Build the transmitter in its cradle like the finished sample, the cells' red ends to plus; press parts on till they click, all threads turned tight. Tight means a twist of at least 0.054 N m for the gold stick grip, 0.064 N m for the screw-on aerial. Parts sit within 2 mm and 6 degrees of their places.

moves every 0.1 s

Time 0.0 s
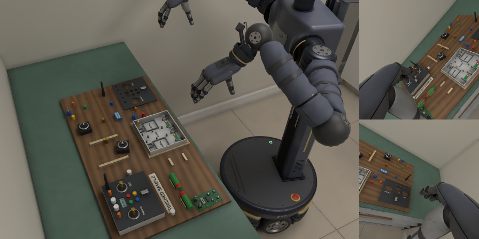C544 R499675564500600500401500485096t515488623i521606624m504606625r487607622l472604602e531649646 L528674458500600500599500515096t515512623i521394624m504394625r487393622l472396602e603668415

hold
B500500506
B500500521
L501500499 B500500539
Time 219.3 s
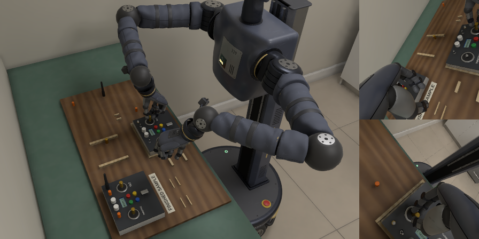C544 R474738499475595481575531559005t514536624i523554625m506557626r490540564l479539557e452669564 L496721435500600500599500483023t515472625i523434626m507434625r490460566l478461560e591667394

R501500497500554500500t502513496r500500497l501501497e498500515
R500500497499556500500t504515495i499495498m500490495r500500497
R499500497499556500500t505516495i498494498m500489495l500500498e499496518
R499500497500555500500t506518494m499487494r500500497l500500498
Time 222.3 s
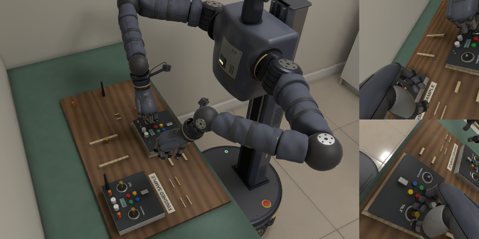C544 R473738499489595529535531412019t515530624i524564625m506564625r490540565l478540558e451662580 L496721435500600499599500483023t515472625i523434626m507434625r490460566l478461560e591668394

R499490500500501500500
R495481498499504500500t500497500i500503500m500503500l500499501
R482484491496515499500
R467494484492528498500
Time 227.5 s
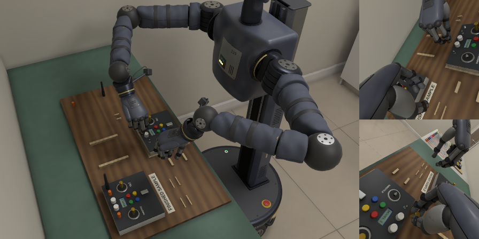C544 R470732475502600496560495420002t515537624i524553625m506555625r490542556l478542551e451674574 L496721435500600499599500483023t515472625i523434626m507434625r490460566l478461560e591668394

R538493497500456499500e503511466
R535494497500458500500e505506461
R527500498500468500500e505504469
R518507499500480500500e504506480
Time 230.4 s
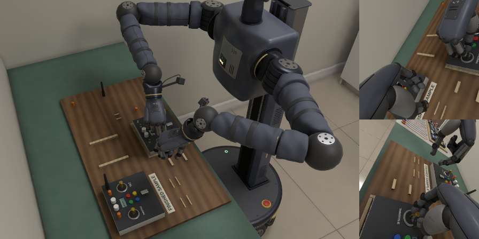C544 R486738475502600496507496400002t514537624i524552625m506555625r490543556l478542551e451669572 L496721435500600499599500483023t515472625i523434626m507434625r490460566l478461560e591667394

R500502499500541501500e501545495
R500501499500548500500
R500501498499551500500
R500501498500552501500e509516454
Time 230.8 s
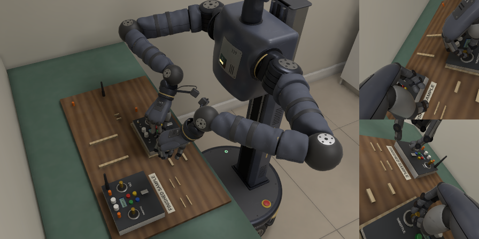C544 R486737474499600495448495415002t514537624i524552625m506555625r490543556l478542551e452684565 L496721435500600499599500483023t515472625i523434626m507434625r490460566l478461560e591668394

R499501499500552501500e514508446
R499502498500552500500e517507447
R500502499501552500500e519494447
R500502499501552500500e521475447
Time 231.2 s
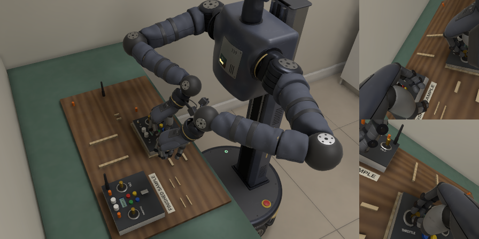C544 R486738474496600497401496484002t514537624i524552624m506555625r490543556l478542551e459685543 L496721435500600499599500483023t515472625i523434626m507434625r490460566l478461560e591668394

R499501499501551501500e522477454
R499501499501537501500e515489473
hold
R499501500500504500500
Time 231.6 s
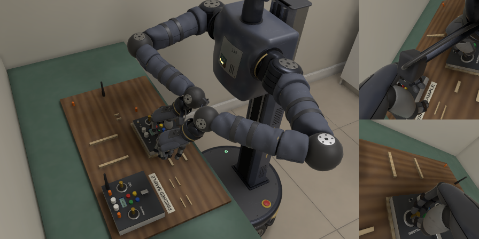C544 R486737474494600500404495526002t513537624i524552624m506555625r490543556l478542551e465679530 L496721435500600499599500483023t515472625i523434626m507434625r490460566l478461560e591667394

hold
R499501500t502510497i499498499
Rt501505499i499499500m500497499
Rt500499500i500501500m500501500
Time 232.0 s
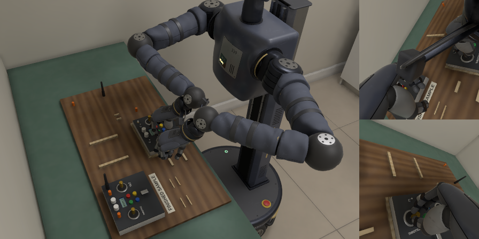C544 R486737474494600500404495527003t513536624i524552625m506556625r490543556l478542551e465679530 L496721435500600499599500483023t515472625i523434626m507434625r490460566l478461560e591667394

Rt500498500i500502500m500502500
Rt500497500i501503500m500503500
Rt500497500i500504500m500504500
Rt501496500i500507500m500505500r500499502l500499501
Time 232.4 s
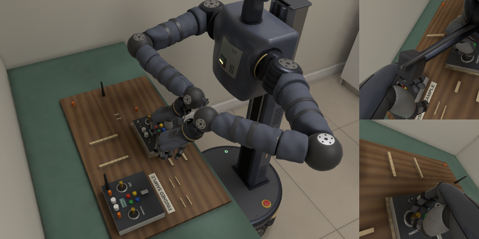C544 R485738474494600500404495527010t513533624i524556625m506559625r490543556l478542551e465679530 L496721435500600500599500483023t515472625i523434626m507434625r490460566l478461560e591667394

Ri500507500r500498506l501498505
Rt501499500i500505501r500499504l500498504
Rt501500500i500503501r500498504l501498506
Rr500499505
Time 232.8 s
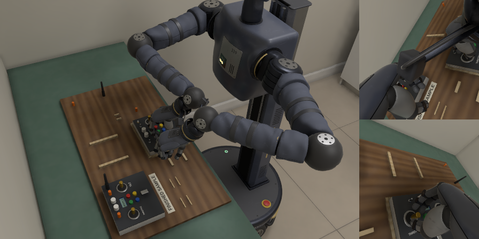C544 R485738474494600500404495527017t514531624i524562625m506562625r490540561l478539557e465679530 L496721435500600499599500483023t515472625i523434626m507434625r490460566l478461560e591667394

Rl501499504
R500500500500499500500r500501503
R500500500500484498500r500500502l500500501e493486509
R499500501500463496500e485469523
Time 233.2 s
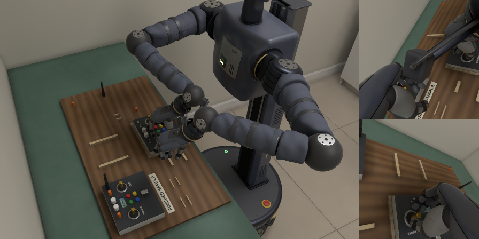C544 R485738473497600499401497510017t515531624i524562625m506562625r490540565l479539559e464677532 L496721435500600500599500483023t515472625i523434626m507434625r490460566l478461560e591668394

R499499502501451494500
R499499502501448494500
R499500501502448494500
R499500499504448495500
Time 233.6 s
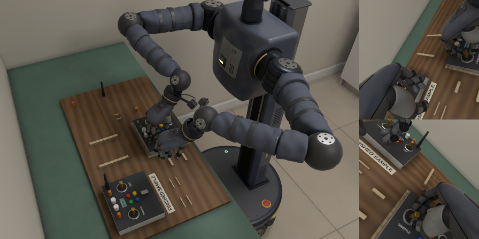C544 R485738474505600504422506437017t515531624i524562625m506562625r490540566l479539559e456668549 L496721435500600499599500483023t515472625i523434626m507434625r490460566l478461560e591667394

R500500499504449496500
R500500499504451496500e494490528
R499499499504454497500
R500499498504456499500
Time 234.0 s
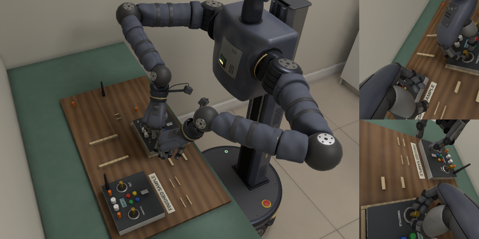C544 R485738474503599514484515402017t515531624i524562625m506562625r490540566l479539559e453665561 L496721435500600499599500483023t515472625i523434626m507434625r490460566l478461560e591668394

R500500498505458500500
R501500499505458500500
R501500499505457501500
R502500500504454502500
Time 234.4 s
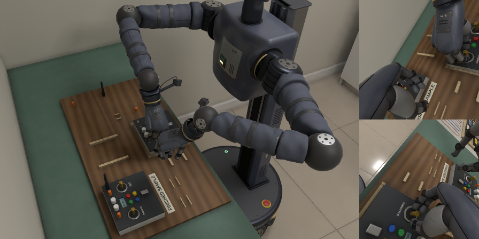C544 R485738474492598520537521410017t515531624i524562625m506562625r490540566l479539559e453666558 L496721435500600499599500483023t515472625i523434626m507434625r490460566l478461560e591668394

R502500500504450503500
R503501501504448505500
R503500501503447506500e508505474
R502500501502447504500
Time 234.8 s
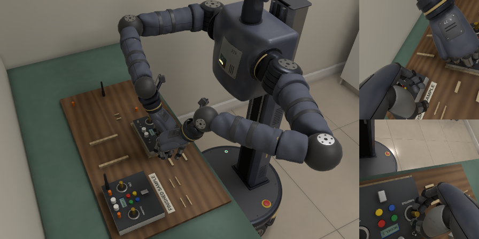C544 R486738474471595509591530471017t515531624i524562625m506562625r490540566l479539559e455671549 L496721435500600499599500483023t515472625i523434626m507434625r490460566l478461560e591668394

R500500502501448502500e507505481
R500500503500448501500
R499500503500448500500e506501484
R499501503500448500500
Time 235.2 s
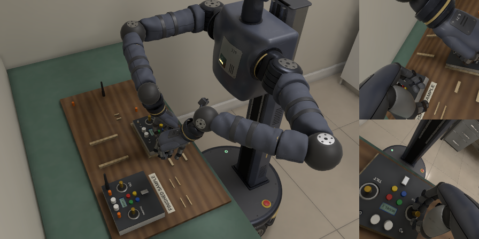C544 R485738474472595486585531543017t515531624i524562625m506562625r490540566l479539559e459673542 L496721435500600499599500483023t515472625i523434626m507434625r490460566l478461560e591668394

R499500502500447500500i500499500e506498488
R499500501500448500500t500504500i500495500m500496500
R498500501500448500500e505492491
R498500501500462500500t500504500i500495500m500496500
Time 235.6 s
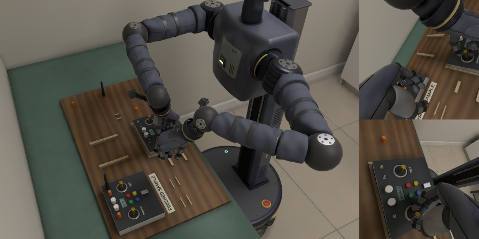C544 R486738474490595471531531590010t515534624i524558626m506559625r490540566l479539559e461672537 L496721435500600499599500483023t515472625i523434626m507434625r490460566l478461560e591668394

R499499500500483500500t500504500i500494500m500496500
R500500500500496500500t500504500i499494500m500496500
Rt501500500i499499499m500498500
R501500499500515500500t501504499i499498499m500499499
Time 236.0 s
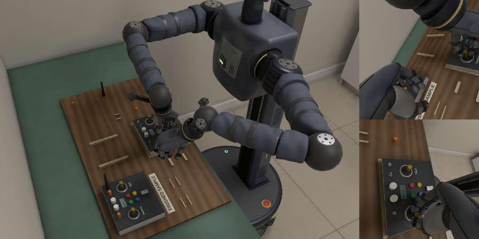C544 R486738474491595470526531591007t515534625i524556626m506557626r490540566l479539559e461671536 L496721435500600499599500483023t515472625i523434626m507434625r490460566l478461560e591668394

R501501499500537500500t501508497i499496498m500497498r500501498l500501498
R501501498500551500500t501512496i499494498m500495497r500500497l501500497e495506508
R502500498500555500500t501507498i499496499m500496499l501501497
R502500498500555500500t501507498i499495498m500495498r500500497l501501497e493501513
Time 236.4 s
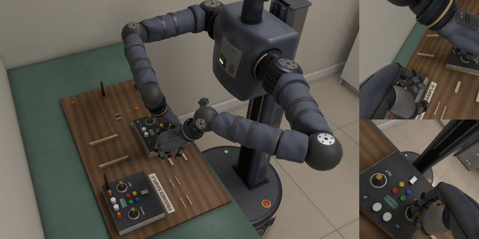C544 R486738474473595484581531549005t515537624i524555626m506557625r490540563l479539557e460673539 L496721435500600499599500483023t515472625i523434626m507434625r490460566l478461560e591667394

R501500498500555500500r500500497
R500500497500555500500t501509497i499494498m500495498l500500498e493497517
R499500498500554500500t501510497i498494498m500494497r500500497l500500498
R499499498499554500500l500500498e493489519
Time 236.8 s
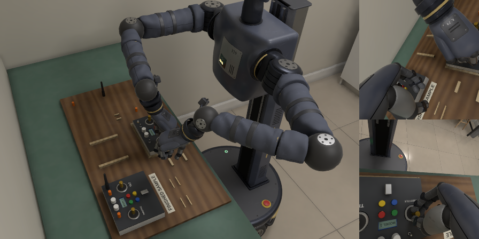C544 R486738474470595509591531474004t514537624i524555625m506557625r490540560l479540554e457672546 L496721435500600499599500483023t515472625i523434626m507434625r490460566l478461560e591668394

R498500498499555500500r500501497l500501498
R498500498500555500500t502510497l500501498
R498500498500553500500e498483510
R498500498500552500500r499501499
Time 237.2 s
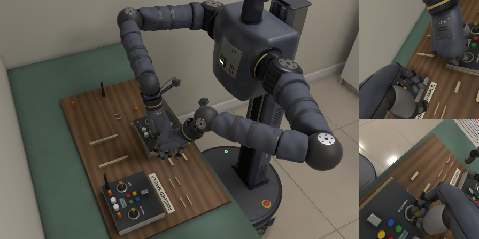C544 R485738474486595528544531416004t515537624i524555625m506557625r491541557l479541552e455666552 L496721435500600499599500483023t515472625i523434626m507434625r490460566l478461560e591668394

R498499499500552500500e502477503
R498499500500553500500
R498500500500553500500r500501499l500501499e501498498
R498500500500553499500
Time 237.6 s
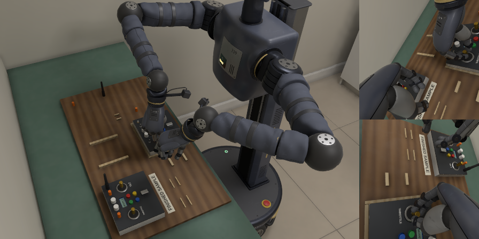C544 R485738474510595529471531409004t515537624i524555625m506556625r490542557l478542551e455660553 L496721435500600500599500483023t515472625i523434626m507434625r490460566l478461560e591668394

R498499501500554499500
R498500501501555500500
R499500501501556500500e507496482
R499499502500556500500
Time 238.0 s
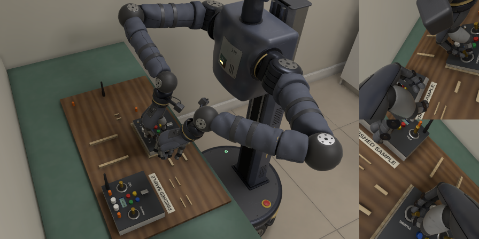C544 R485738474528595513414531460004t515537624i524555625m506556625r490542556l478542551e457659548 L496721435500600499599500483023t515472625i523434626m507434625r490460566l478461560e591668394

R500499502500555500500e508499481
R500500502500555500500
R501500502500555499500e507504483
R501499502501555499500
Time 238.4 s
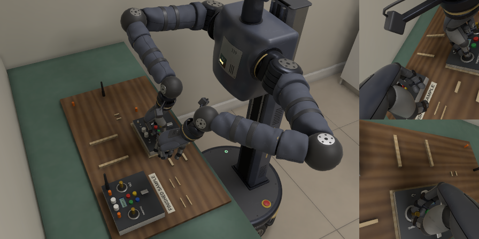C544 R485738474528595487412531536004t515537624i524555626m506557625r490542556l478542551e460660541 L496721435500600499599500483023t515472625i523434626m507434625r490460566l478461560e591668394

R502500502501553499500e506504487
R502500501500546499500e511486485
R501499501500527500500e510479490
R501499500
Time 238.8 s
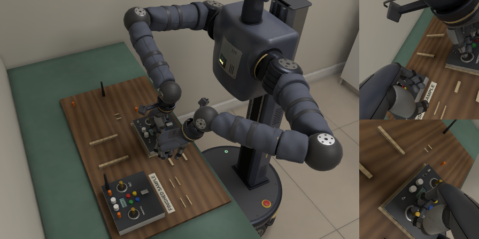C544 R485738474517595475443530576004t515537624i524555626m506557625r490542556l478542551e464656535 L496721435500600499599500483023t515472625i523434626m507434625r490460566l478461560e591668394

R500500500500502499500
hold
Rt500507498i499496499m500497499r500501500
Rt500502500i500499500m500499500r500501500
Rt500499500i500501500m500501500r500499500
Rt500498500i500502500m500503500r500499500
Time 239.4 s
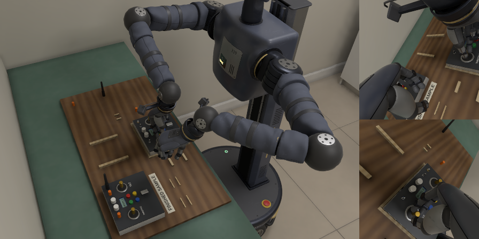C544 R485738474518595475443531576005t515536624i525556626m506557625r490543556l478542551e464656535 L496721435500600499599500483023t515472625i523434626m507434625r490460566l478461560e591668394

R500500500t500497500i500504500m500504500
Rt500496500i500504500m500505500
Ri500504500
Ri499504500r500499502l500499501
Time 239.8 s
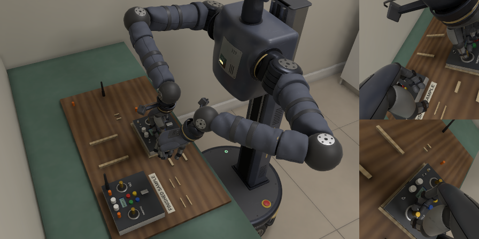C544 R485738474518595475444531576013t515533624i525560626m506561625r490542556l478542551e464656535 L496721435500600499599500483023t515472625i523434626m507434625r490460566l478461560e591668394

Rr500499506l501498505
Rr500499506l500498504
Rl501498504
Rr500500502l500499504
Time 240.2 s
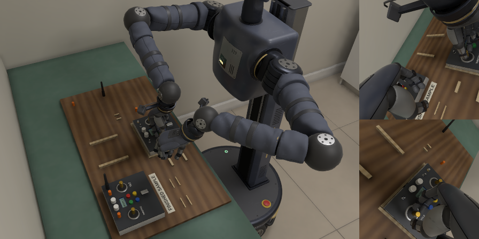C544 R485738474518595475444531576016t515531624i524563626m506563625r490541562l478540555e464656535 L496721435500600500599500483023t515472625i523434626m507434625r490460566l478461560e591668394

R500500500500495500500r500500502l501499504
R499500499500475500500r500500502l500500503
R498500499500455500500r500500502e496493510
R498499499500446500500r500500502
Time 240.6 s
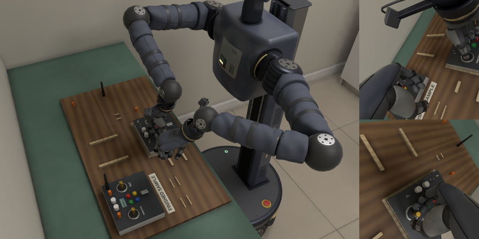C544 R485738474524595480426531560016t515531624i524563626m506563625r490541564l479539559e463655537 L496721435500600500599500483023t515472625i523434626m507434625r490460566l478461560e591668394

R500499498500445500500
R500500497500445500500e493496516
R500500497500445500500
R501499498499445500500e493500517
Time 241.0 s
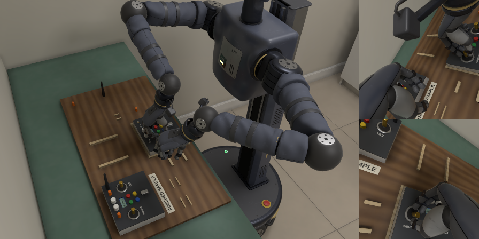C544 R485738474530595508408531476016t515531624i524563626m506563625r490540566l478539559e460654543 L496721435500600500599500483023t515472625i523434626m507434625r490460566l478461560e591668394

R502500499499446500500
R501500499500446500500
R502500499500445500500e494506513
R502500499499446500500
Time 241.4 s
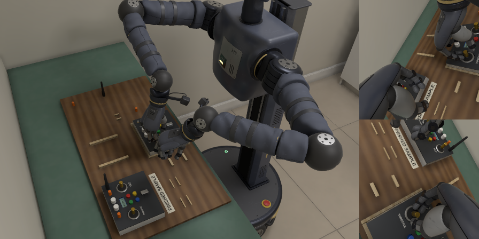C544 R486738474515595528456532416016t515531624i524563626m506563625r490540566l478539559e457656550 L496721435500600499599500483023t515472625i523434626m507434625r490460566l478461560e591668394

R502500499499448500500
R502500500500449500500
R502500501500449501500e497514502
R502500501500449500500
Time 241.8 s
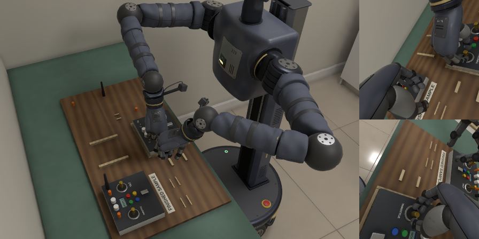C544 R485738474491595530527531409016t515531624i524563626m506563625r490540566l478539559e455662553 L496721435500600499599500483023t515472625i523434626m507434625r490460566l478461560e591668394

R502500501500448500500
R502500502500446500500e501518492
R501500502500445500500
R501500502499445500500e505513484
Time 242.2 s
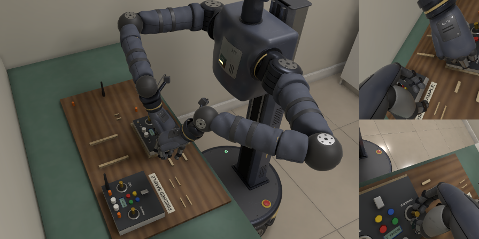C544 R486738474474595518579531448016t515531624i524563626m506563625r490540566l478539559e456670549 L496721435500600499599500483023t515472625i523434626m507434625r490460566l478461560e591668394

R501500503500445500500
R500500503500445500500e507504483
R500500503500445500500
R499500502500445500500
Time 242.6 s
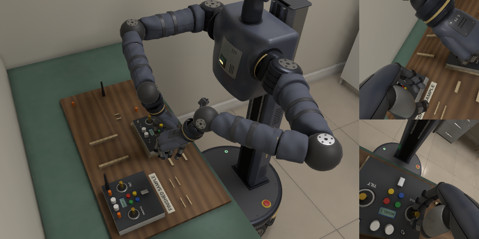C544 R486738474471595490589531533016t515531624i524563626m506563625r490540566l478539559e458672542 L496721435500600499599500483023t515472625i523434626m507434625r490460566l478461560e591668394

R498500502500445500500t500501500i500497499m500499500e507497486
R498500502500445500500t500505500i500493499m500496500
R498500501500446501500
R499500501500462500500t500505500m500496500e503494495
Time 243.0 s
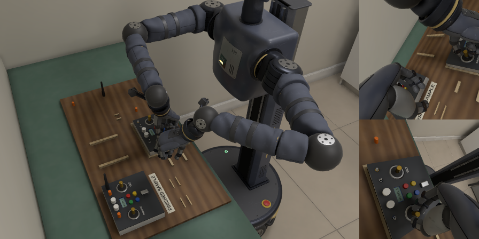C544 R486738474488595471536531588009t515535624i524558625m506560625r490540566l478539559e461672537 L496721435500600499599500483023t515472625i523434626m507434625r490460566l478461560e591668394

R500500500500484500500t500504500i500501500m500496500
R500500500t500499500i500501500m500496500
Rt500503499i500498500m500500499
R501500500500517500500t501508497i499495498m500498498r500500498l501500498
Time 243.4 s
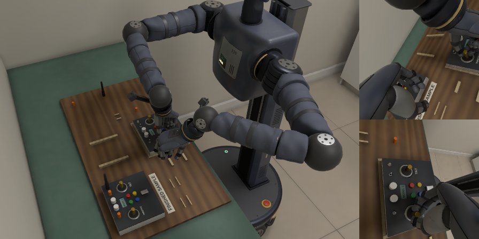C544 R486738474492595470524531592008t515535625i524558625m506557625r490540566l478539559e461670536 L496721435500600499599500483023t515472625i523434626m507434625r490460566l478461560e591668394

R502500499500539500500t500507498i499497499m500500499r500500497
R501500498500552500500m500498499l501500497e496505507
R501500498500555500500t501506498i499497499r500500497
R502500498500555500500t502507498m500497499r500500497l500500498e492502514
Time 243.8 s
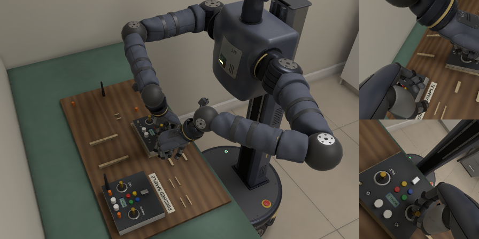C544 R485738474474595482577531556006t514537624i523557625m506558625r490540563l479539556e460672539 L496721435500600499599500483023t515472625i523434626m507434625r490460566l478461560e591667394

R501500498499555500500l500500498
R501500498499554500500r500500497l500501498e492496518 Le500501500
R500500498500554500500t501507498i499496499m500496499l501501498
R499499497500555500500m500497499r500501497l500501498e494489517
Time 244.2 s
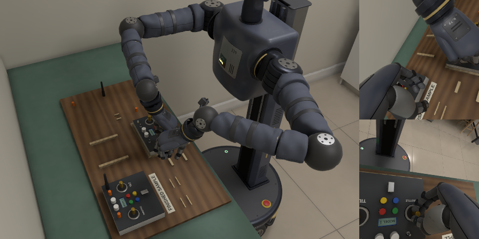C544 R486738474469595503594531491005t515537624i523557625m506558625r490540560l479540554e456671546 L496721435500600499599500483023t515472625i523434626m507434625r490460566l478461560e591668394

R499500498500555500500t501508498l500501498
R498500498500554500500t501509497i499495498m500496498e497482513
R498500498500553500500r499501498l500501499
R498500499499552500500t501510496l500501499
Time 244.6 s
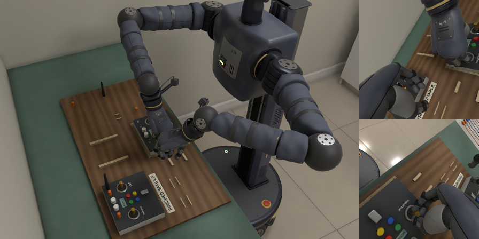C544 R485738474483595527550532420005t515537624i524557625m506558625r490541557l479541552e455664552 L496721435500600499599500483023t515472625i523434626m507434625r490460566l478461560e591668394

R498499499499551500500t501510497r499501499
R497499499500551500500r500502499e501490501
R497500500500552500500
R498500500500553499500
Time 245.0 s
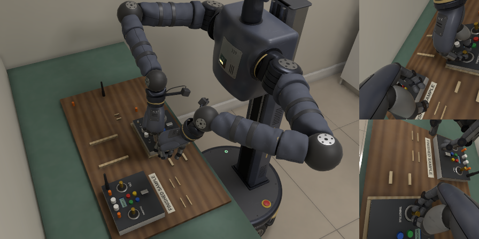C544 R485738474507595530480531407005t515537624i524557625m506558624r490543556l478542551e455659553 L496721435500600499599500483023t515472625i523434626m507434625r490460566l478461560e591668394

R498499500500554499500
R498499501501555500500
R499500502501555500500
R499500502500555500500e507499482
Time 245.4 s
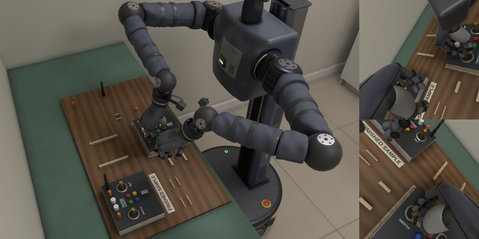C544 R485738474527595516419531451005t515537624i524557625m506558624r490543556l478542551e457658548 L496721435500600499599500483023t515472625i523434626m507434625r490460566l478461560e591668394

R499500502500555500500
R500500502501556500500e508501481
R500500502501556499500
R501500502500555499500e507503485
